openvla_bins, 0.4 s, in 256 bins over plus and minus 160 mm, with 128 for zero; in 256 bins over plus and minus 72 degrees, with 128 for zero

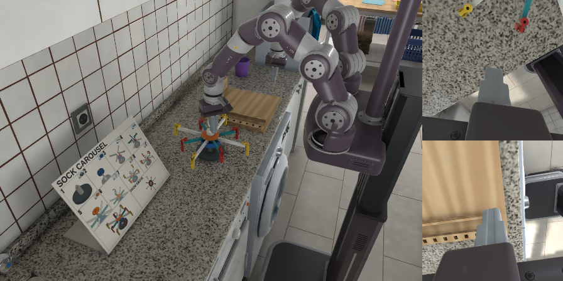R 313 -311 1705, 0 80 60, 93 22 -28, 0. L 9 -43 1267, 0 81 59, 92 -23 31, 0. Base. Camera 971, 0 -80 -59

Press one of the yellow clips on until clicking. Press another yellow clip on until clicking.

81 151 100 128 67 83 0 75 155 177 128 185 169 0 128 128 128
